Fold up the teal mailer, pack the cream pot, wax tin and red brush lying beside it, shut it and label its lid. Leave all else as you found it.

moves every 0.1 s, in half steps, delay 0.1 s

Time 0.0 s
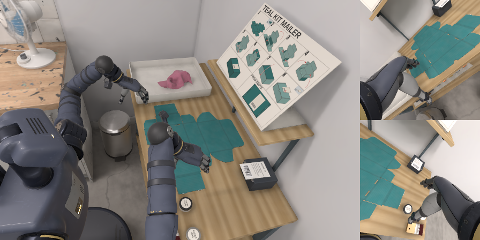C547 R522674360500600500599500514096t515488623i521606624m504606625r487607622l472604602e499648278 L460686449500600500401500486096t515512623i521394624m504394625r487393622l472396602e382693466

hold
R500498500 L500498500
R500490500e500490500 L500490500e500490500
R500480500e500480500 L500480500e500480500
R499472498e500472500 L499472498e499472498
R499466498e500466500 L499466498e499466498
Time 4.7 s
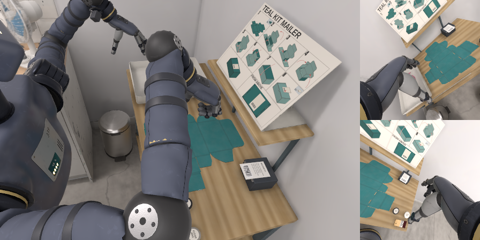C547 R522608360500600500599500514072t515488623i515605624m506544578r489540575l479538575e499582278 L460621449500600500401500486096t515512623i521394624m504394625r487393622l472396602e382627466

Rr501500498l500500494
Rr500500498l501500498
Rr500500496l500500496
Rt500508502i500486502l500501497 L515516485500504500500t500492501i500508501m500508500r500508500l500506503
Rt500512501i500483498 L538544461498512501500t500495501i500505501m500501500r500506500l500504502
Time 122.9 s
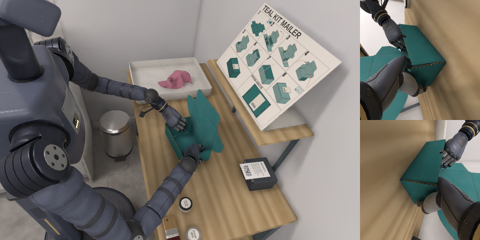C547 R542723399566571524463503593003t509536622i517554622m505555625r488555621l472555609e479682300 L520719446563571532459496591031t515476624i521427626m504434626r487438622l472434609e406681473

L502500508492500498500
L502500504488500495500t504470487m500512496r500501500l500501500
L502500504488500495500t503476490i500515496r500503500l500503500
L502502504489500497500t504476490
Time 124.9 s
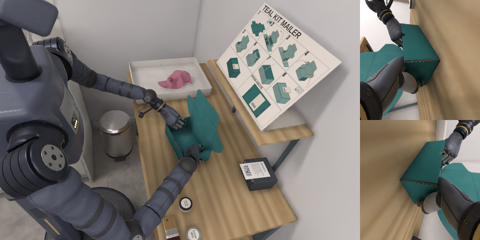C547 R542723399566571524463503593003t509536622i517554623m505555625r488555621l472555609e479681301 L519722448566571525459507591004t510463622i521444623m504443625r488441621l472440609e404678477

Li500503499m500505498
hold
R500528496500498500500 L505540502t507484495r500501500l500501500
R503510496508494502500 L506520503
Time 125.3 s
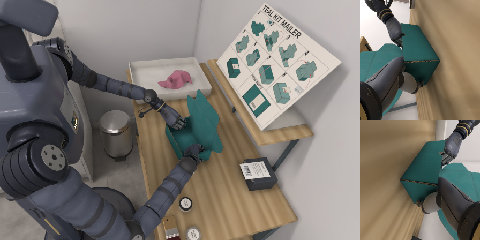C547 R542723399566571524463503593003t509536622i517554623m505555625r488555621l472555609e479681300 L519723448565572525458506591004t510463622i521444623m504443625r488441621l472440609e404679476

R501492497514492506500 L506500503504502498500t507485495
R478490489514500504500 L496496502503508496500l501502500
R450490484509512500500 L482496496503516496500t506484495i499505499m500507498
R428494480505518497500 L468498495503520496500r500502499
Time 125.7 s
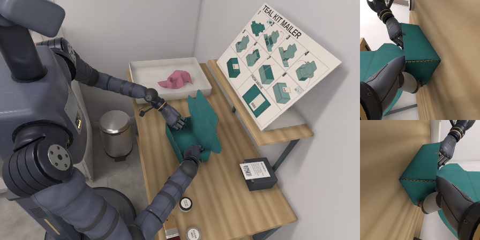C547 R538722397564572527465496594003t510536622i517554623m505555625r488556621l472556610e475683295 L518722447566572522464505593005t511462622i521443624m504442625r487441621l473441610e403676480

R431496482504518498500 L468502495501520497500l500502499
R459510490 L480514497t506483494i500506498m501508497
R489522497502502499500 L496526500
R502520499502500499500 L502524499
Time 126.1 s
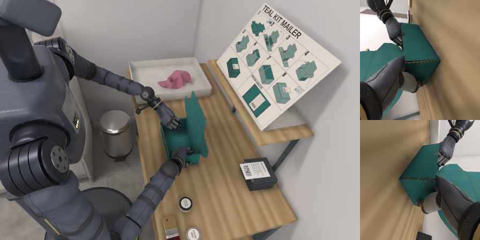C547 R529723394567571522473495596003t510536622i517554623m505555625r488556621l473556610e465687293 L514722447569570516473505596004t510463623i521444624m504443625r487441621l472441609e402672483

hold
L500520500
hold
R500514500t507530486i502487494m500491495r500497499l499498499 L500518500t505487496i500504499m500506498r500501500l500501500
R501506502502500495500t502511497i501496499m500497499r500499500l500499500 L504510500502504499500t502495499i500501500m500502500
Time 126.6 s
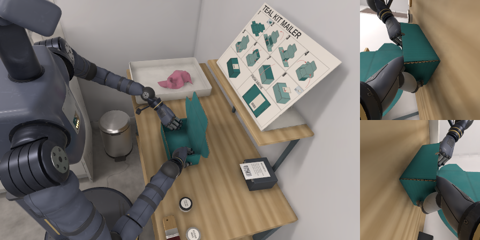C547 R529723394566572522474495596003t510536622i517554623m505555625r488556621l473556610e465687294 L514722446569571516472505596004t510463623i521444624m504443625r487441621l472441609e402672483

R501496502t500499500i500501500m500501500r500501500l500501500 L507500501t500501500i500499500m500499500r500499500l500499500
R499490503503500496500t500498500i499502500m500502500r500502500l500502500 L506494499500502500500t500502500i500498500m500498500r500497500l500497500
R499486503502500499500t500498500i499503500m500503500r500504500l500503500 L504490498499502503500t500503500i500497500m500496500r500496500l500496500
R496484502501500502500t500498499i499505500m500504500r500505500l500505500 L498486496499502503500t500503500i500496500m500496500r500495500l500495500
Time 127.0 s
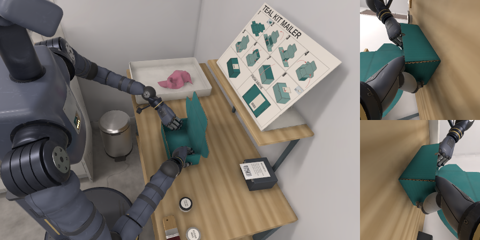C547 R529721394566572521474495597009t510532623i517556623m505557626r488557621l473558610e464688294 L515722446568572515474505596009t510466623i521442624m504441626r487439621l472439609e403671484

R493480499500500504500t503489501i500515502m500513500r500513500l500512500e499500503 L494480497498500505500t503513500i500486501m500486500r500489500l500490500
R487460498497500511500t505479501i500522502m500517500r500518500l499517500e507496501 L488458495497500511500t504523500i500479501m500484499r500482500l500485500
R480440497494498519500t504484501i503518502m500513499l500514500e522490502 L483438493496500518500t504518501i500484501m500484500r500487500l500487500
R478428496494498523500t502492500m500509499r500509500l500512499 L480430493494500523500t502508501m500491500r500492500l500490500
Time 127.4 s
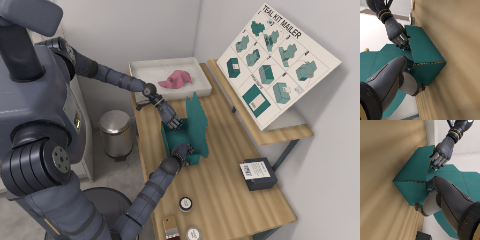C547 R526714394561576520475495597041t514517624i517573625m504573626r488574621l472573610e467687294 L513715445563576513475505597043t513483624i521424625m504426625r487424621l472425609e404668487

R479432500494500526500t501499500 L480432497490500528500l500494500
R482444517495506528500i502501500 L487448518475490529500i500499500e509480516
R483460536495512528500 L492468540460476531500
R485476549495516528500 L494480553453470532500
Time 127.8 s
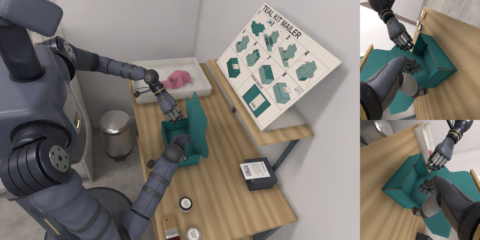C547 R521702396546588516478494597050t515514624i520579625m504579625r488579621l473582609e474685301 L508702447546589504468512594052t515487625i521420625m504420626r487419621l473417609e405663491

R485486553495516528500 L496480556453468530500
R487498552495516528500e522490563 L495480555453468530500
R492510552495516528500e530482552 L493480551453470530500
R496528548495516528500e534478538 L495480550453470530500
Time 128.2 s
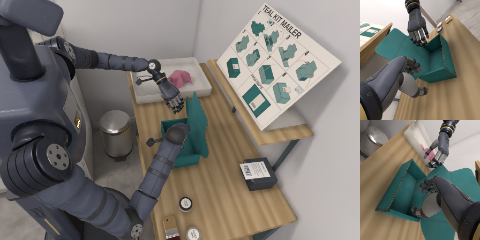C547 R518700406530595508489495599050t515514624i521579625m504579625r488579621l473582609e477684312 L506699456529594483445531578052t515487625i521420625m504420626r487419621l473417609e404661492

R500546543496516527500e521486534 L496482552453468532500
R507566535497516524500e503498535 L500486550453468532500
R510576527496514522500 L506490545454470529500
R508550514 L517494536454470529500
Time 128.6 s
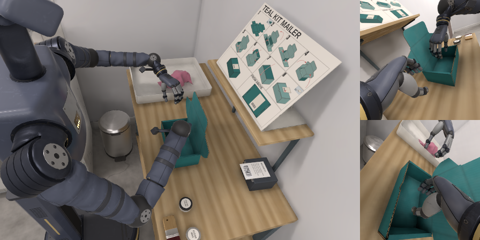C547 R517712415509600501503499600050t515514624i521579625m504579625r488579621l473582609e481682322 L505694467514586451420539545052t515487625i521420625m504420626r487419621l473417609e403661493

R502518504 L526498527453470532500
L535504518453470532500
R499500498500500500500 L543508513453470530500
L548512508454468529500
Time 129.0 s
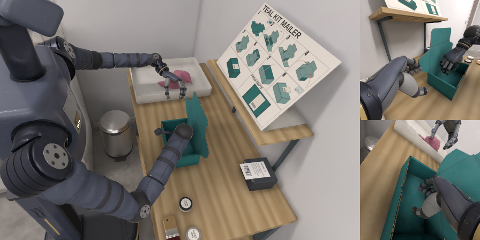C547 R518716416506600500505499600050t515514624i521579625m504579625r488579621l473582609e481682323 L510693472511570429406531517052t515487625i521420625m504420626r487419621l473417609e408663491

L551514507455468531500
L551514507453470532500
L546512505456472528500
L529508503475482518500
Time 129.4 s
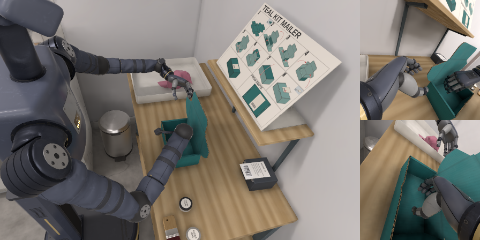C547 R518716417505600500505500600050t515514624i521579625m504579625r488579621l473582609e481682323 L522695473517540410401506484052t515487625i521420625m504420626r487419621l473417609e418667486

L510502502492492506500
hold
hold
hold
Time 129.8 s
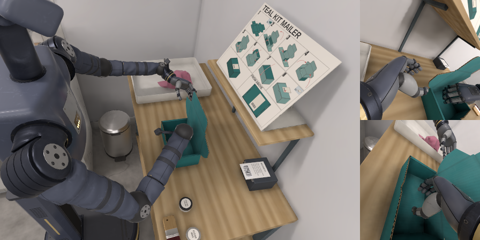C547 R518716416505600500505500600050t515514624i521579625m504579625r488579621l473582609e481682323 L525695474521534408402499478052t515487625i521420625m504420626r487419621l473417609e418668486

R502500499
hold
R502498499
R502498499
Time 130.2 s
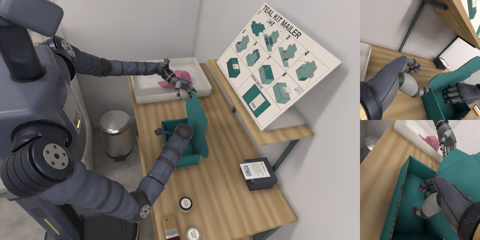C547 R518716416505600500505500600050t515514624i521579625m504579625r488579621l473582609e481682323 L525695474521534408402500478052t515487625i521420625m504420626r487419621l473417609e418668486

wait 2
Ri500501500
Rt500494501i501508501m500505501r500495499l500499500
Rt500485501i502517501m500513501r501475487l502484498
Rt500478500i502519500m501521501r502464468l506462483
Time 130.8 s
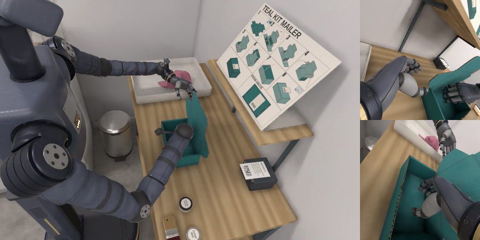C547 R518716416505600500505500600065t515507625i522589627m504585626r488569618l473577609e481682323 L525695474521534408402500478052t515487625i521420625m504420626r487419621l473417609e418668486

Rt500481498i502517498m502521499r502470454l506460461
Rr501488463l503478456
Rr501498480
hold
